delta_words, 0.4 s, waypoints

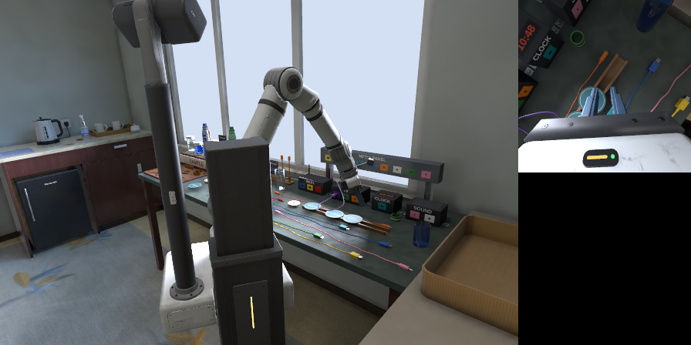R 372 504 1146, 38 92 -4, -12 1 -99, 22. Base. Camera 615, -2 30 95, 100 6 0

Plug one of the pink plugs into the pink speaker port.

R right 29 down 14 near 149 tipnear 1 cw 23 B500500500
